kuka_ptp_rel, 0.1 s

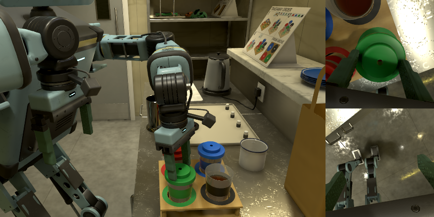R joints 138 61 -92 135 -69 95 -105, 339 -242 255, 0 0 -100, 0 -100 0, 110. L joints 119 -4 -100 70 91 -78 59, 533 -94 129, 13 -4 -99, -26 -97 1, 62. Torso joints 421. Base. Camera 662 -598 517, -30 87 -40, 95 32 -1

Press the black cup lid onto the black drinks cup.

R: PTP_REL {A1 0.01, A2 -0.02, A3 0.01, A4 0.04, A5 0.02, A6 -0.01, A7 0.06}
L: PTP_REL {A1 0.65, A2 0.16, A3 0.61, A4 0.24, A5 0.38, A6 -0.74, A7 -0.01}
